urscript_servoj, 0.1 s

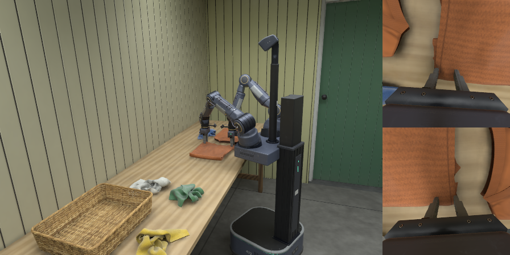R joints -23 54 -2 117 -46 24 44, 363 -54 836, 0 0 -100, 37 -93 0, 36. L joints -16 72 -2 63 -22 52 -129, 587 29 838, 0 0 -100, -37 93 0, 37. Torso joints 571. Base. Camera -954 1662 1612, 70 -66 -28, -70 -71 -5
servoj([-0.4054, 0.9416, -0.0393, 2.0381, -0.8011, 0.4156, 0.7746]) # right
rq_move(172) # right
servoj([-0.2855, 1.2540, -0.0430, 1.1012, -0.3783, 0.9131, -2.2434]) # left
rq_move(168) # left
set_torso([0.571])
set_base([0.000, 0.000, 0.0000])

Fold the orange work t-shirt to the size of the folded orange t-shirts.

servoj([-0.4054, 0.9409, -0.0388, 2.0374, -0.8007, 0.4169, 0.7744]) # right
servoj([-0.2852, 1.2546, -0.0432, 1.1028, -0.3785, 0.9115, -2.2430]) # left
rq_move(174) # left
